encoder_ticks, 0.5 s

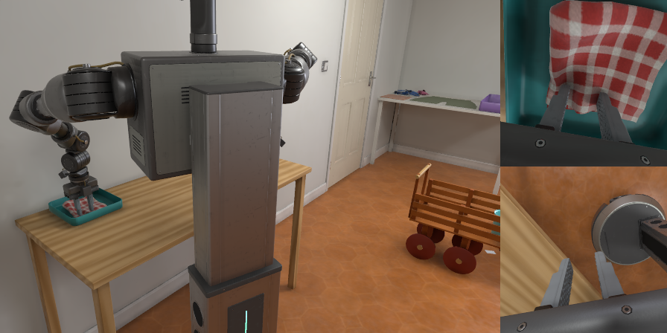R joints 103 48 -146 144 -47 -29 81, 285 -318 163, 0 7 -100, -100 4 0, 30. L joints 77 21 -122 63 -49 4 -23, 591 261 21, 4 -3 -100, 34 -94 4, 36. Torso joints 840. Base. Camera -788 381 692, 79 -49 -36, -52 -85 3
3219,2590,383,3683,1514,1721,2970,30,2921,2286,663,2759,1489,2094,1785,36,840,0,0,2048

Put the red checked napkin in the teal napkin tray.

3220,2589,384,3683,1514,1722,2971,30,2919,2286,662,2756,1491,2094,1782,27,840,0,0,2048
